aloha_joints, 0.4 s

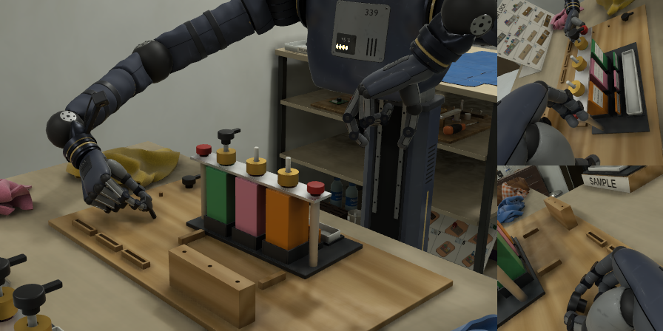R joints 58 40 -67 57 135 -63 -23, 593 -166 845, -44 69 -57, 84 54 0, 12, tips 15 29 124, 15 66 125, 7 45 64, -10 42 57, -22 41 52. L joints 103 67 -94 101 119 -67 -39, 500 260 1027, 0 0 -100, -34 94 0, 42, tips 15 -18 124, 24 -75 125, 6 -75 125, -10 -40 66, -21 -39 60. Torso joints 651. Base. Camera 1445 732 1371, -74 -57 -35, -61 79 0
[1.800, 1.166, -1.644, 1.763, 2.080, -1.172, -0.682, 0.44, 0.015, -0.018, 0.124, 0.024, -0.075, 0.125, 0.006, -0.075, 0.125, -0.010, -0.040, 0.066, -0.021, -0.039, 0.060, 1.010, 0.691, -1.174, 0.988, 2.352, -1.099, -0.405, 0.12, 0.015, 0.029, 0.124, 0.015, 0.066, 0.125, 0.007, 0.045, 0.064, -0.010, 0.042, 0.057, -0.022, 0.041, 0.052, 0.651, 0.000, 0.000, 0.000]

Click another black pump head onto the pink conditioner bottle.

[1.801, 1.166, -1.644, 1.763, 2.081, -1.173, -0.682, 0.44, 0.015, -0.018, 0.124, 0.024, -0.075, 0.125, 0.005, -0.076, 0.125, -0.010, -0.040, 0.066, -0.021, -0.039, 0.060, 1.133, 0.796, -1.348, 1.257, 2.075, -0.855, -0.274, 0.00, 0.016, 0.036, 0.122, 0.016, 0.060, 0.124, 0.007, 0.045, 0.065, -0.010, 0.042, 0.057, -0.021, 0.041, 0.053, 0.650, 0.000, 0.000, 0.000]
